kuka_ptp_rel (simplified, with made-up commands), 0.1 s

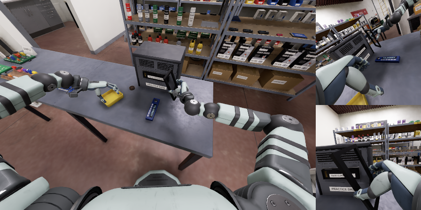R joints 80 52 87 123 -1 63 -33, 583 -107 158, 64 59 -48, 76 -59 29, 64, tips 13 2 105, 18 78 106, 3 78 105, -10 74 102. L joints 129 55 38 87 13 -52 -76, 521 235 152, -16 -39 -91, -56 79 -24, 69, tips 12 2 104, 18 -80 106, 3 -80 105, -10 -81 102. Torso joints 694. Base. Camera 130 -2 570, 61 -2 -79, -4 -100 0

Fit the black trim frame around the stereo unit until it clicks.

R: PTP_REL {A1 -0.94, A2 -3.59, A3 0.45, A4 -1.39, A5 -2.57, A6 3.60, A7 3.41}
R: GRIP(48.9)
L: GRIP(69.4)
